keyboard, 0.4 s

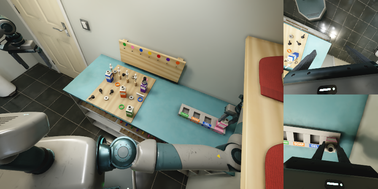R 601 804 337, 0 100 0, 89 0 -46, 45. L -635 587 602, 0 100 0, -99 0 -11, 128. Base. Camera 894, 3 82 57, 100 -4 0

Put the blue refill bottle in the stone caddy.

R> r2 z23
